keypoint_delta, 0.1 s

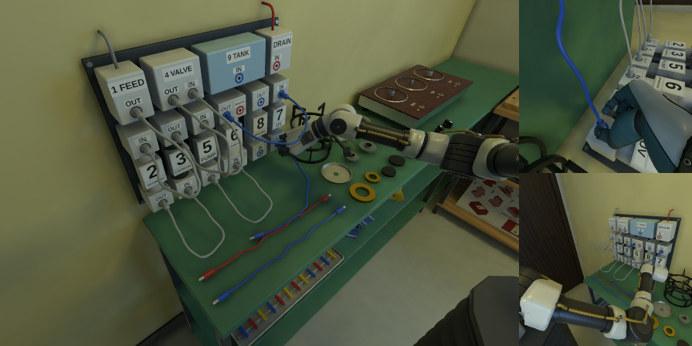R 95 581 771, -40 63 66, -76 17 -63, 12, tips 14 28 125, 15 67 125, 7 44 74, -10 40 66, -22 39 59. Base. Camera 1481, 1 67 74, 100 -1 0

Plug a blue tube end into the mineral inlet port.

R505483489496501498503499504t500499500i500499500m500500500r500500500l500500500 B500500500
